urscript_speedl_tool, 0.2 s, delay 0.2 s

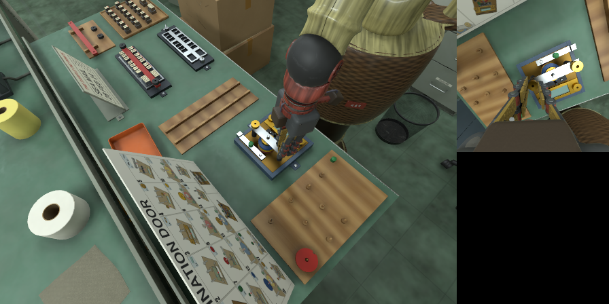R 121 536 296, 0 100 0, -30 0 96, 22. Base. Camera 635, -4 88 47, 100 4 0

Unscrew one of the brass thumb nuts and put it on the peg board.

speedl(in_tool([-0.002, -0.003, -0.001, 0.01, 0.03, -1.93]), a=5)
rq_move(254)
set_base([0.000, 0.000, 0.00])
